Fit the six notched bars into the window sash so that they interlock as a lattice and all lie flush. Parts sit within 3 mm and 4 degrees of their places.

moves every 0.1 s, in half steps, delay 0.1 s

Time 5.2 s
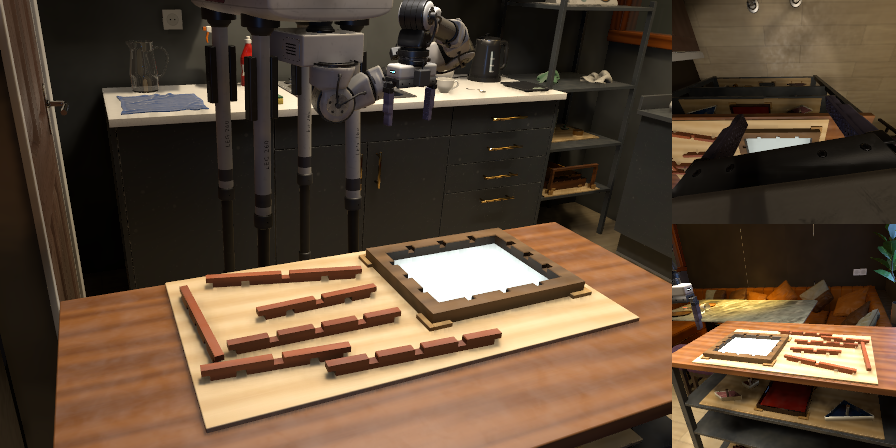C524 R543579576499600500582500557110e582545654

hold
B504500500
B513501500
B527502500
B540504500
B551505499
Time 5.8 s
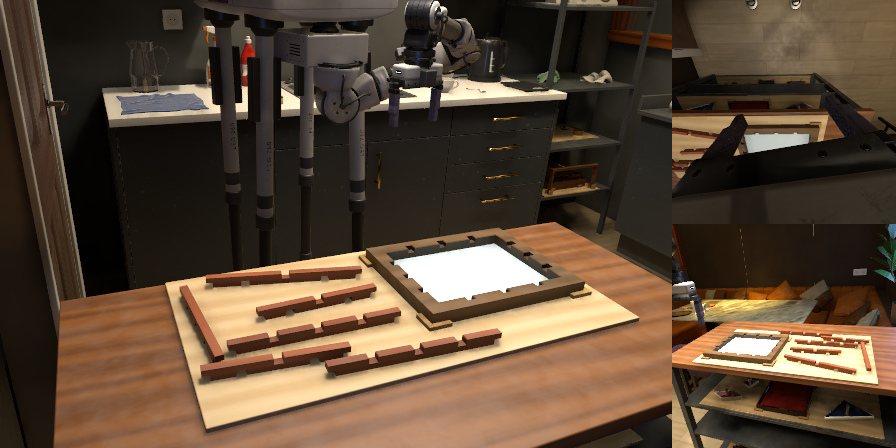C524 R548579571500600500582500557110e585545650

B558505499
B563505500
B564505500
B562505500
B556505499
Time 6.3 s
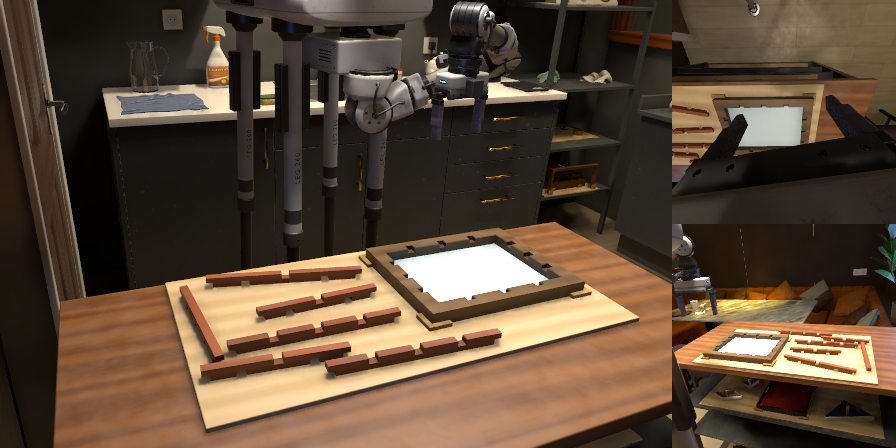C524 R569579546499600500582500557110e605545627

B548505499
B538504500
B525502500
B512501500
hold
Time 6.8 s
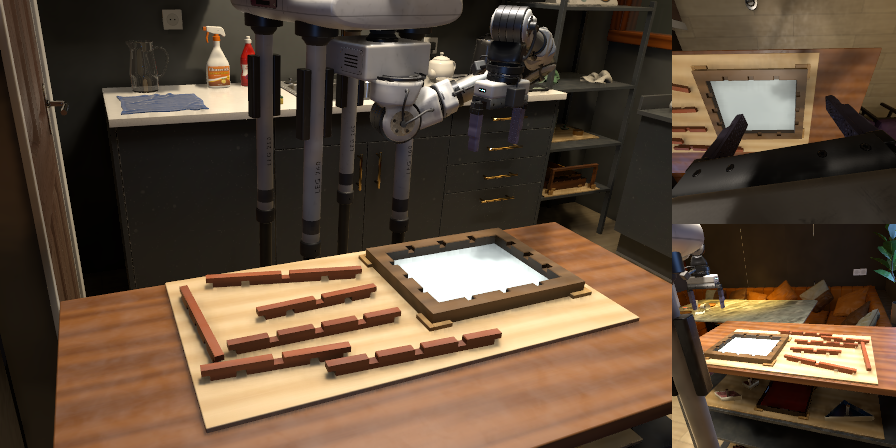C524 R582580530499600500582500557110e620545608

hold
hold
hold
hold
hold
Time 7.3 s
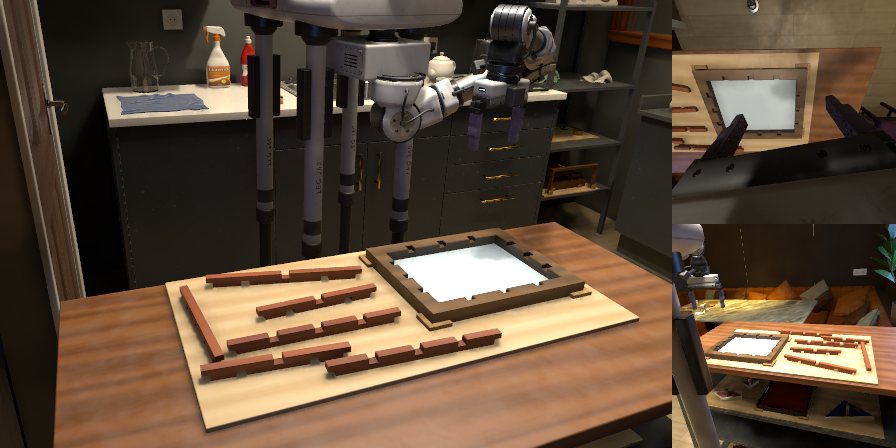C524 R582579530499600500582500557110e621545608

R494504490502496501460
R487508474504490502460
R474516452504482505460
R462524431506474506500
R452534412507468508460e499498394
R446540400509464509460e499514381
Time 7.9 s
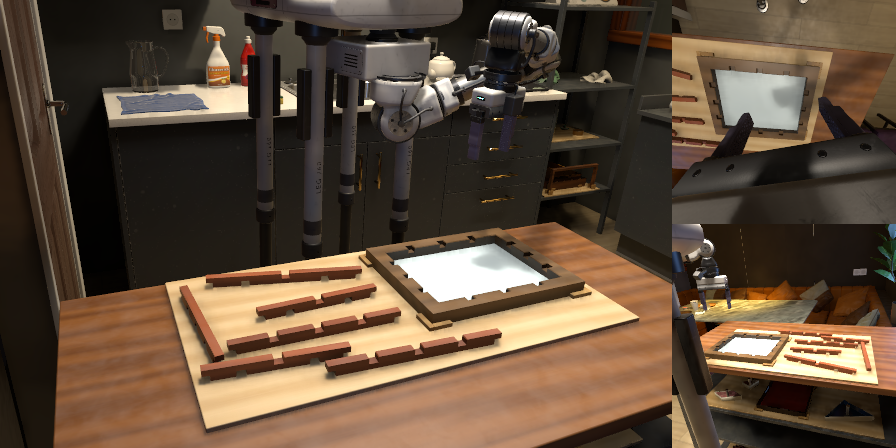C524 R577582521497600504574500567084e620541597

R444548394508462511460e495528376
R441552395506460510500e490542381
R441554395505460512500
R440554392504460514500
R441554390504460514500
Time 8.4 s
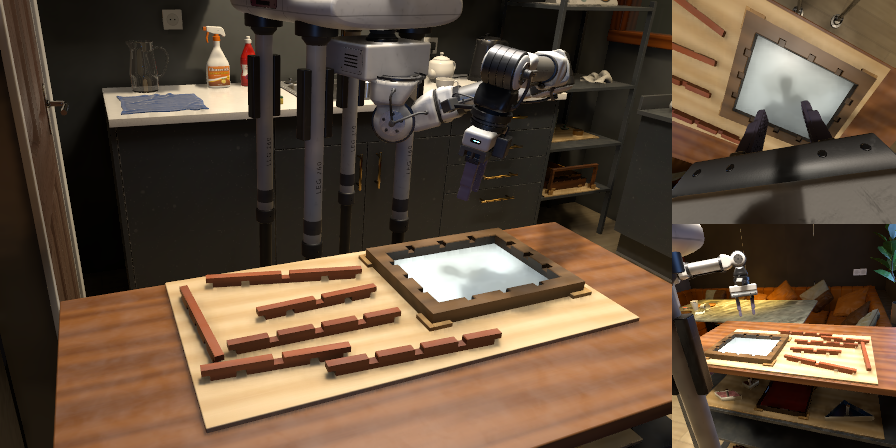C524 R562595494485599508547500588040e617548566

R440554392504460514500
R441554390501460514500
R441554390500460513500
R441552390500460513500
R442552389499460515500
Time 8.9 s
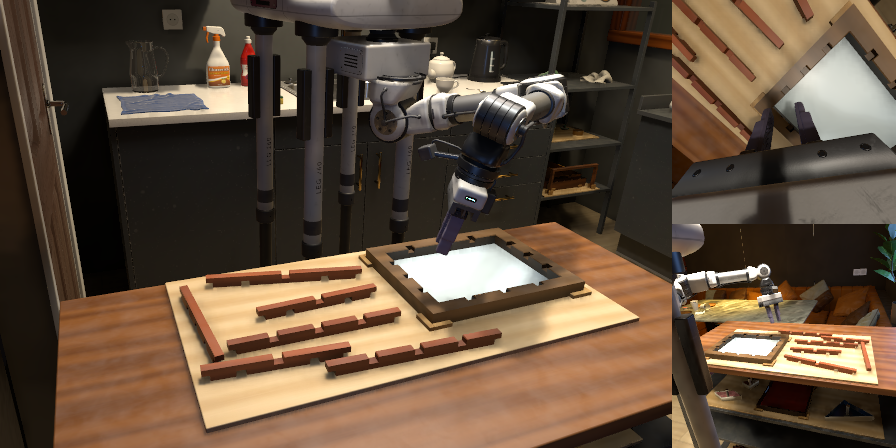C524 R546609466472596504513499599030e607557542

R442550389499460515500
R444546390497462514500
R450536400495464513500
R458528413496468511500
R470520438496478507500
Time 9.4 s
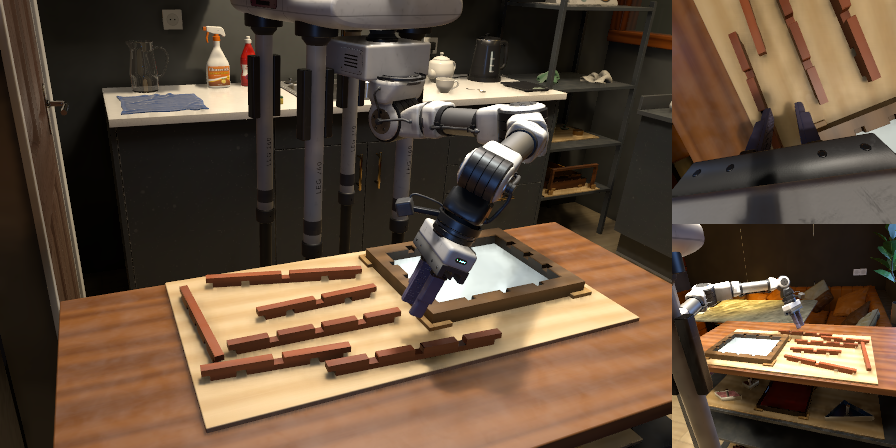C524 R533621440462592494481499598030e593568525

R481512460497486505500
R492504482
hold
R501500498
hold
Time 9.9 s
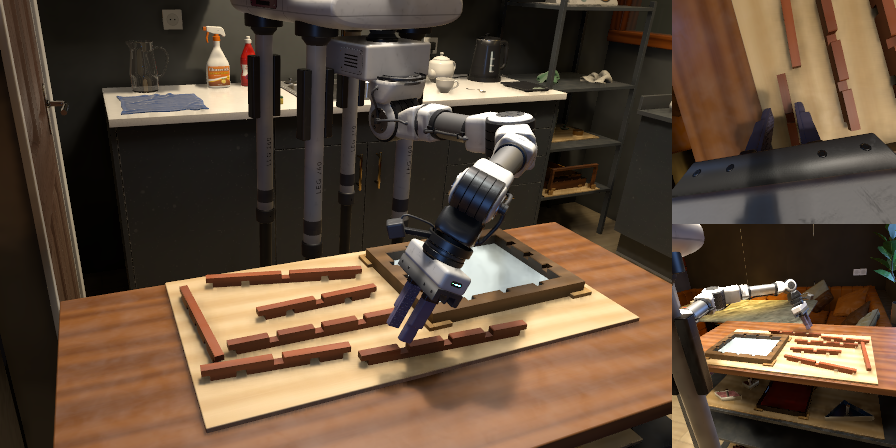C524 R527624428458590486467499594030e586571520

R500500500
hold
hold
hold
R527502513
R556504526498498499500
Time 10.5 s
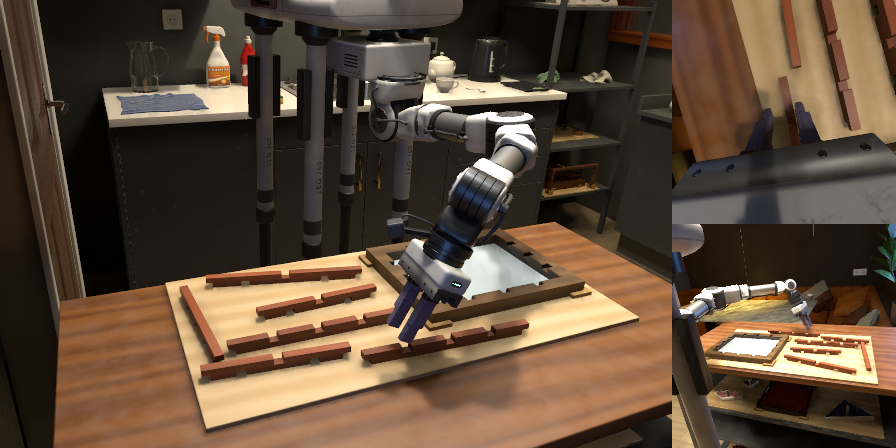C524 R527624428458590486467500595030e587571520

R571506532
R564506528
R539506517
R514502508
hold
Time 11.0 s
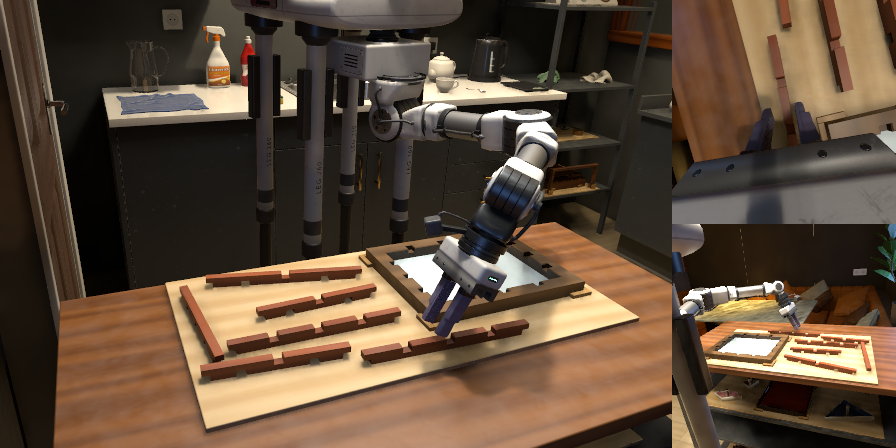C524 R541626435459590485466501594030e598571528

hold
hold
R500514500
R498530499501500498500
R498538499
R501534498500500500469
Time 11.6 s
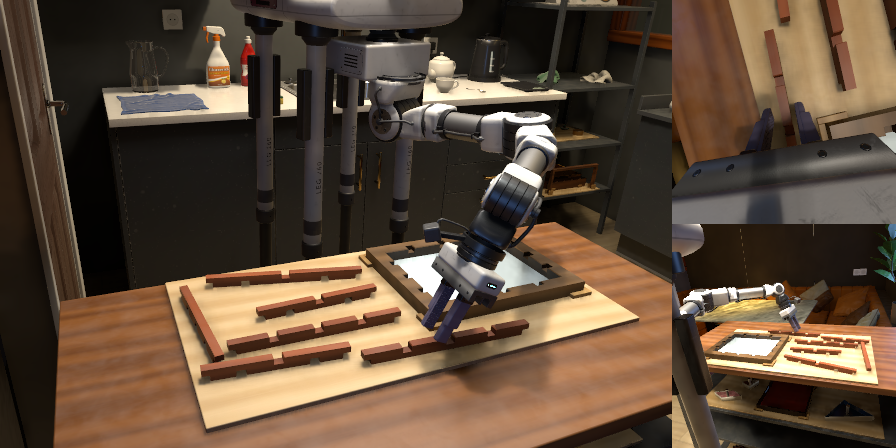C524 R541630435459590485466500594030e598572528

R502524501
R500512500
hold
hold
hold
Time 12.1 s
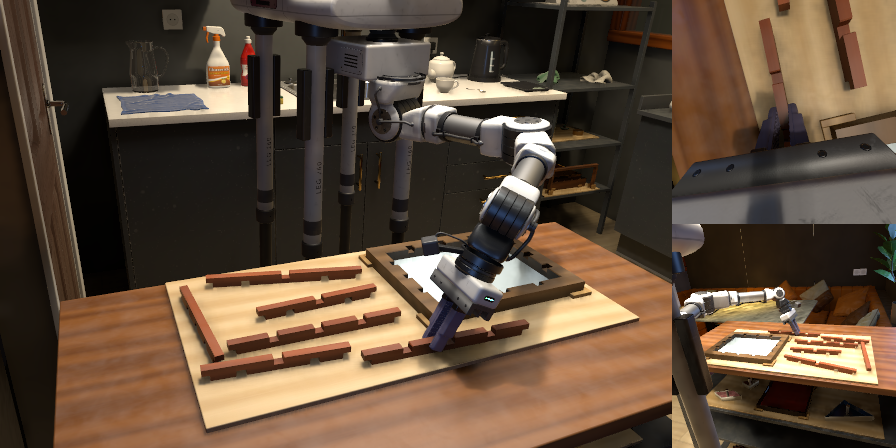C524 R541634435459590485466500594013e598575528

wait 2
R500474500
R501448503
R507440513e508460511
R515450527
R529464550
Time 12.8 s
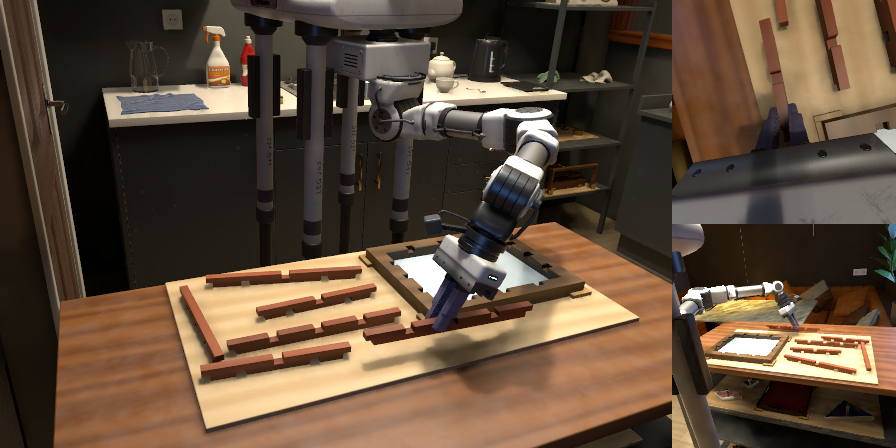C524 R542624436459590485466500594013e598570529

R542478573500498500500
R555490592500496500500
R560500603
R562508607502498501500
R560512606503496499500
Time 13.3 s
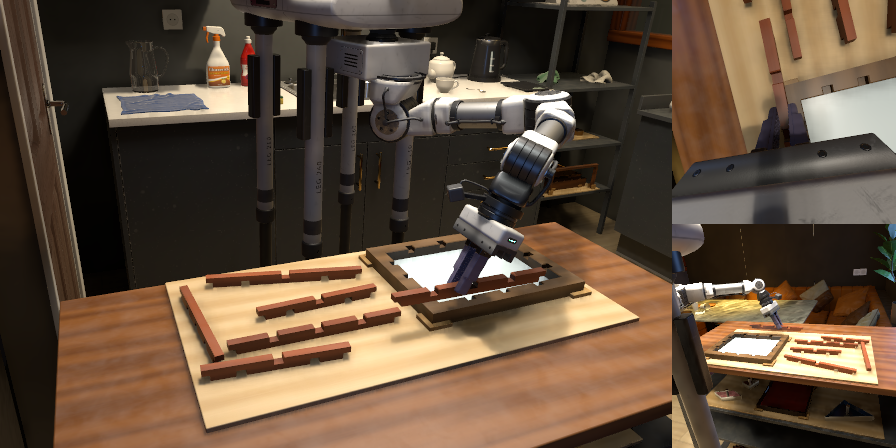C524 R555621458460590484464501593013e613565548

R555516599
R549518586500498500500
R537514561
R523510538
R510506519
